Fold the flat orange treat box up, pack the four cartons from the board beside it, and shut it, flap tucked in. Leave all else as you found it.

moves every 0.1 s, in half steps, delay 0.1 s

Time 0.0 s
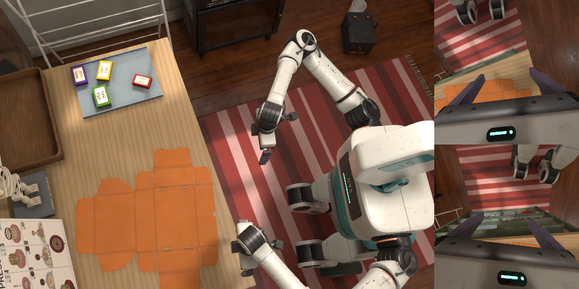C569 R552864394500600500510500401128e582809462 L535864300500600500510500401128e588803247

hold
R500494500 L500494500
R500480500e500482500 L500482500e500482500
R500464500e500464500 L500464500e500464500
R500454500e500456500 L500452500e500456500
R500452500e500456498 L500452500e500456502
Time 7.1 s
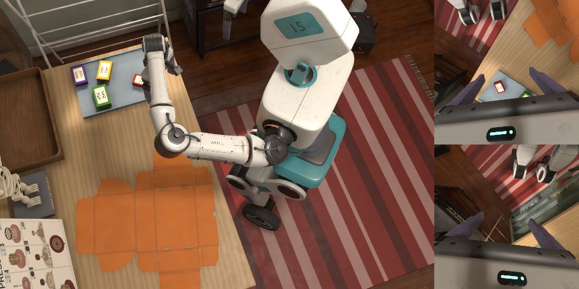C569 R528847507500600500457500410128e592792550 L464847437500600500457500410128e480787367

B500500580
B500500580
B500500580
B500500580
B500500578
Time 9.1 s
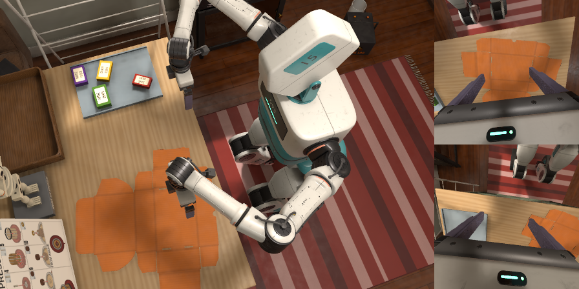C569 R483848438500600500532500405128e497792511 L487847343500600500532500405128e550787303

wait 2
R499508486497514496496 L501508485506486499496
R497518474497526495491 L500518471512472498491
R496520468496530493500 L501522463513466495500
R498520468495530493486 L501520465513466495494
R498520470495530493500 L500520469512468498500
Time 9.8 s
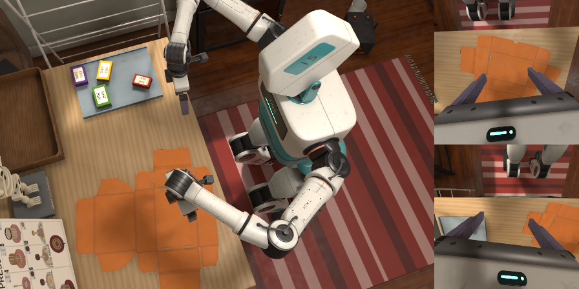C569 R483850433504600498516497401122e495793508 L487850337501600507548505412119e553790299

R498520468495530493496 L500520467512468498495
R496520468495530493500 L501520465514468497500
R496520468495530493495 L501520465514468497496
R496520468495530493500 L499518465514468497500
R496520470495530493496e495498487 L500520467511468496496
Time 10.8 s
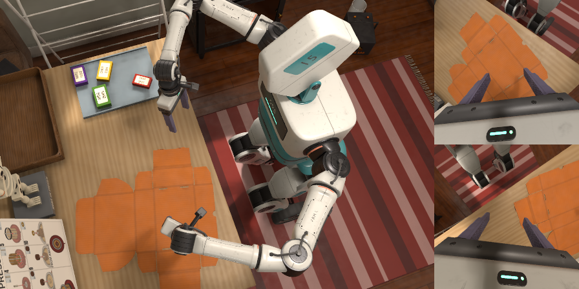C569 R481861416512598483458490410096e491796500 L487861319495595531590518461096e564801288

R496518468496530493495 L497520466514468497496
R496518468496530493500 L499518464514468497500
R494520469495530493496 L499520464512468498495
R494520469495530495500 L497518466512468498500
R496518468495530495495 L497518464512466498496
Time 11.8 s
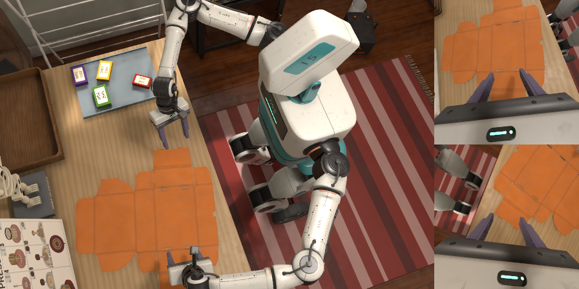C569 R478872398511594468414493449074e487802493 L485872299477586546596512525073e574809283

R494520469495530493496 L497518462512468498495
R494520469495532493500e497498486 L497518462514468497500
R494518469495532493495e497496482 L497518462514466497496
R494516469495530493500e495508487 L497520464511466496500
R495518473495528495500e495510487 L497518466511470496500
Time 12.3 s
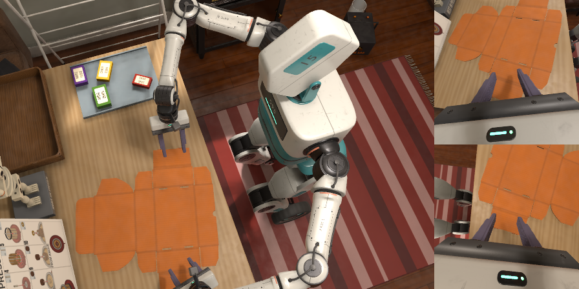C569 R476877389507592461403498477060e486803489 L484877289465581547583504555060e579813282

R497512482497516496500e498502490 L500512478508482498500
R499504494
hold
hold
hold
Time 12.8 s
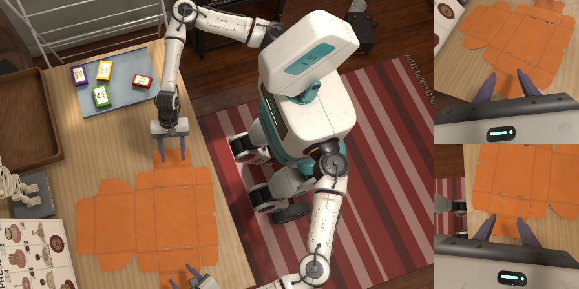C569 R475880385505591458401500489060e485804486 L484879284459579546575500567060e580814281

hold
R500540500 L498540502
R500576502 L498576502
R500574500 L500572500
R499544504 L503544504
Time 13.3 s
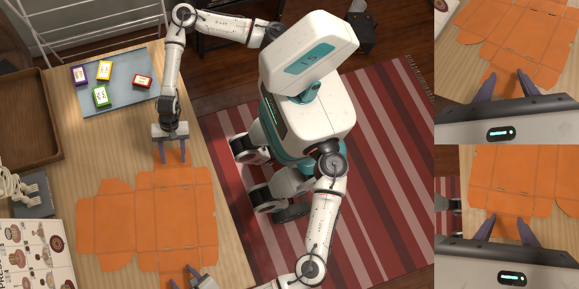C569 R475890386505591458401501489060e484808485 L484890285460579546575499566060e579818282

R501520526500496500500 L518520531498502498500e517490495
R500512551500492500500 L534514560495508495500e537482491
R499512565502490500500 L543514575495510493500
R501512569502488500500 L544514577495510493500
R501512567504488501500 L544514577495510493500
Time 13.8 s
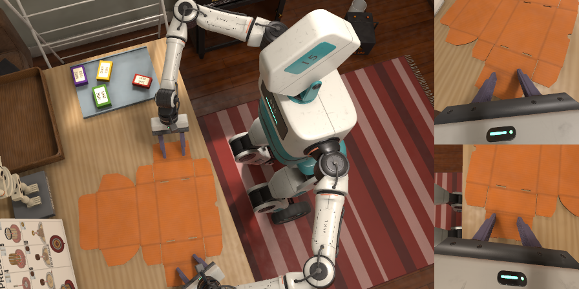C569 R475893395507590457401500484060e486811493 L490892296463581545578500563060e584816280

R501512567504488501500 L544514577495510493500
R499512569502488500500 L544514577495510495500
R499512569502488502500 L546514577495510495500
R501514567504488501500 L546514579495510493500
R501514567506488501500 L544514577495510495500
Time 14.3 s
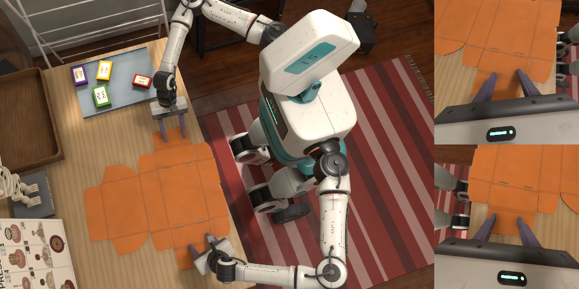C569 R475893412511590457403500474060e492813507 L501892315470585543583501556060e592814279

R502514571504486501500e524498540 L544514579495510495500e508502498
R501510567502488502500 L541510573495508495500
R501490545504492501500 L528492548
R507470515502496502507e507494507 L509474525500502498507e500482500
R530470476497498505500e502486502 L480474533502506502500
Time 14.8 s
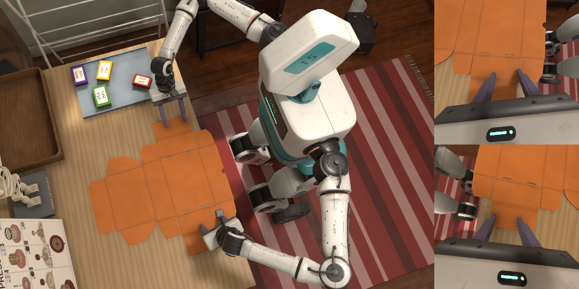C569 R475891425515590460406500466060e498812517 L509891331476588541586500551060e595814279

R558490452494500509514 L460490557502512502512
R568500440492500510500 L450502569502514502500e421492512
R570500439492502510507 L451500571504514501506
R572500439492502510500 L450500569505512503500
R572500439491500508507 L451502571505512503507
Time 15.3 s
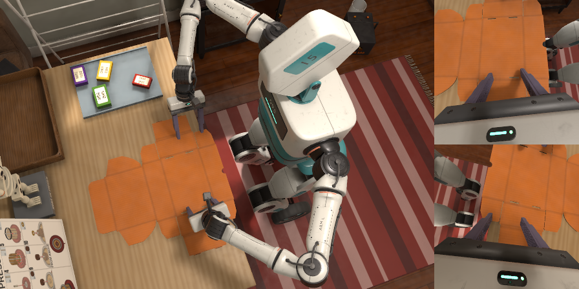C569 R491889411507589455406490467081e497810515 L498889347480586546591499541078e578811282

R572502439491500508500 L451504571502514502500
R572502439491502508507 L454504564502512502500
R572502439491502508500 L473520540502506502500
R564504441490500510500 L492532512
R537526448491500516500e478540431 L500524498500500502500
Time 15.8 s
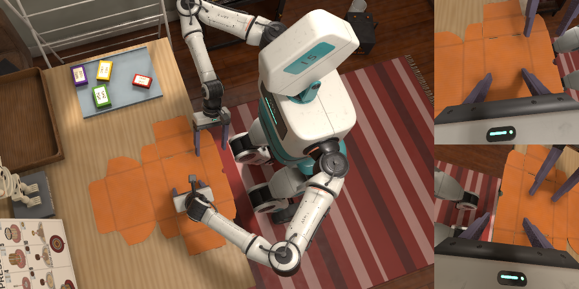C569 R511889394499585448407479468095e489813501 L488892362484585550595499532085e560813289

R510546457492500520500 L502514498e498498500
R497534474493500514500
R496510491
hold
hold
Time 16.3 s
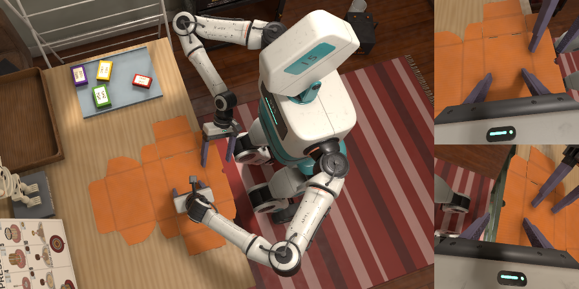C569 R514895387490582443410468470095e485823489 L488892362483584551595500532085e560813289

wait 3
R496502499
hold
hold
R500500500
R498500498500500502500
R489498486499502506500
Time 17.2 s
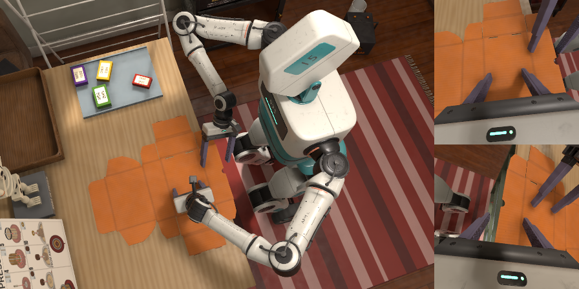C569 R514896387490582443410468470095e485823489 L488892362483584551595500532085e560813289

R480498471498502511500
R477498466496502511500
R477492468496502511500
R482472479499502504500
R482452491501502496500e496450499
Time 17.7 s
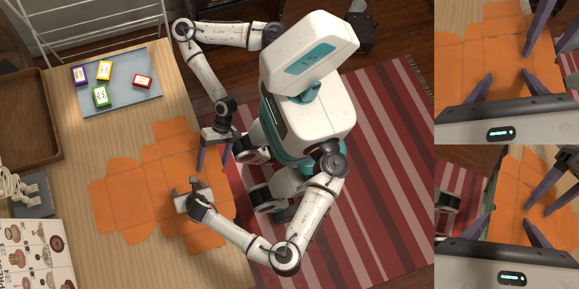C569 R509894380482579442413459472095e484824483 L488892362483584551595500532085e560813289

R470446492503500485500e498434513
R461452487506500478500e501440514 Le498502498
R452462483507502474500
R447476480507502474500
R445492478507502474500
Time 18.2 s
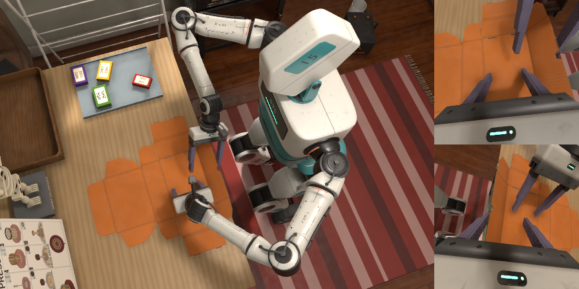C569 R502883378495584446408475470096e484811484 L487892362482584551595500532085e560813290

R453504481507502474466
R490512490506502480500 L506514501
R530516496504502489460
R549516501503502493460
R549520501501502494460
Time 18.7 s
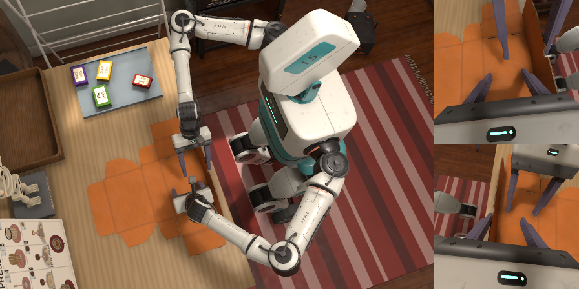C569 R498884374513587452405497469068e483812481 L487892362482585550595500532085e560813290

R533528491501502494464
R513534483
R501534485500500500500 L506510501
R500528490 L506508501
R497516495 L506506501
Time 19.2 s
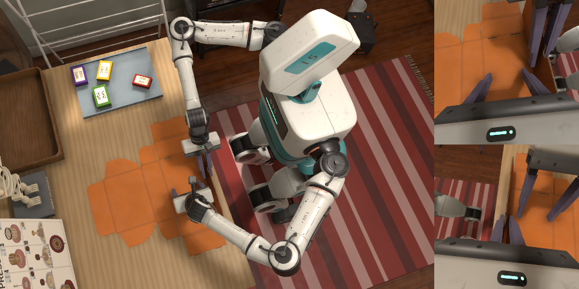C569 R506891372515587452405500469015e483816477 L487892362482585550595500532085e560813290

R498508498
hold
hold
R494498499500498500500
R489494498500496500500e500492498
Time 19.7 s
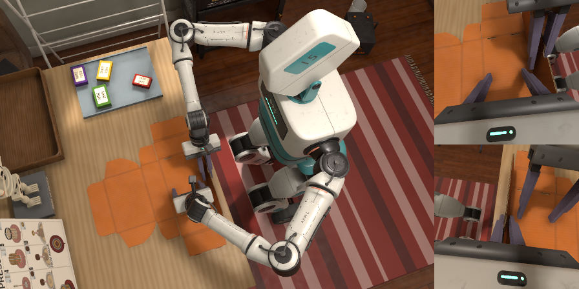C569 R506893372515587452405500470015e483817476 L487892362483585550595500532085e560813290

R489498498e500490498
R494504499
hold
hold
R498502498500500498485
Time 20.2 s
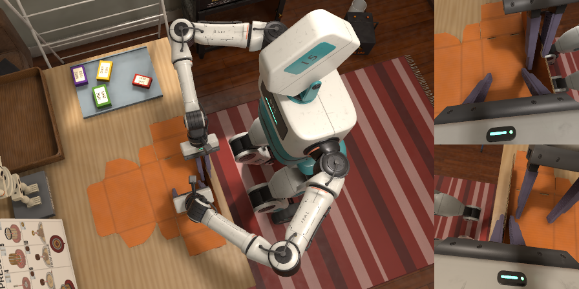C569 R505892372516587452405499468015e483815475 L488892362483585550595500532085e560813290

hold
hold
hold
R498502500 L505500495502500500479
L509470476511500502500
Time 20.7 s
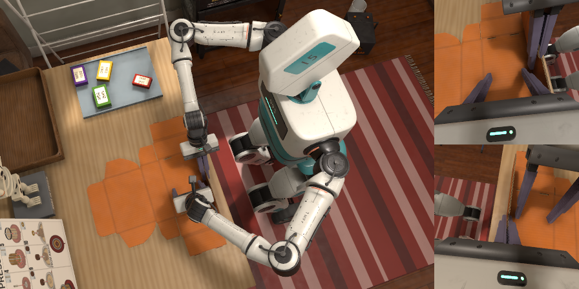C569 R505892371516586452405500468003e483816476 L488892362483585550595500532085e560813290

R500502502500500500500 L509438451520500506460
R515502505499500504500 L499436431522500510460
R533502510499500506500 L488454417524500509460
R540502515499500506500 L480466410524500508477
R537502513499500504500 L477472407524500508481
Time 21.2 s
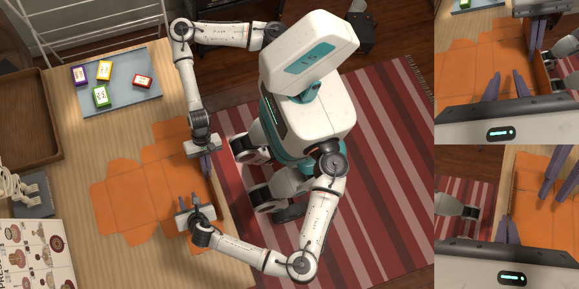C569 R508892372513586451405496468003e483815476 L488880348478574564595500532027e573816284

R524502508 L474478407524500509500
R509502504500498500500 L472484408524496509494
R502494502494498499500 L467498415527490511500
R500486502489500498500 L465512423527484513500
R500480502487500496500 L462522430527482511500
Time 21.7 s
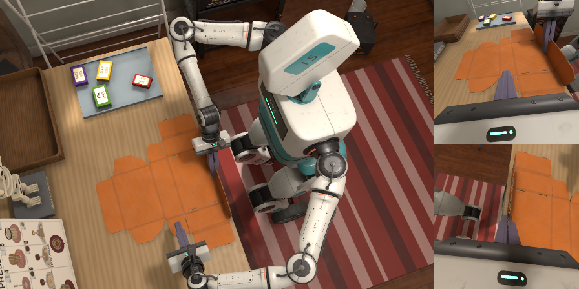C569 R513892374510586449406492468003e483815478 L480875323470554579594500535000e572824284

R498480502485500497500 L462530442524482509500
R498480502485502497500 L468550482514488507500
R500480502485502497500 L472562524505494503500
R500488500489500496500 L469544549
L464522556
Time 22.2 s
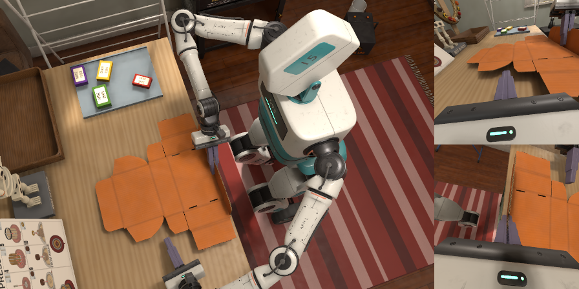C569 R513887375510579439405489469003e484816486 L471886315457537583589500546000e563836292

L461512561e482498510
L461510561
R502500500 L461508561
R502502500500500498500 L467506558
R504514497507498496500 L490480543500506500500
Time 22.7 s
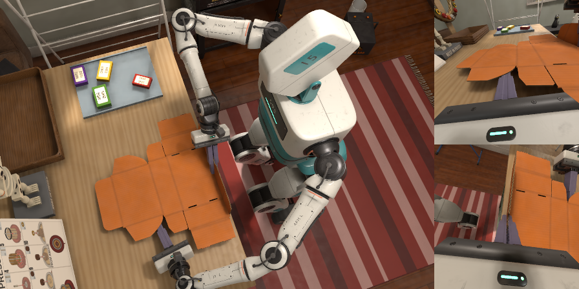C569 R512886375511578438405489470003e485816487 L461890331457537582589500546000e557838296

R507524493514494497500 L517456525498514500500
R507530493520492498500 L538452517498516498500
R507530493520492498500e493486446 L551460521495516497500
R503518495513492495500 L556468524495514497500
R501506494507494493500 L561480531493514497500
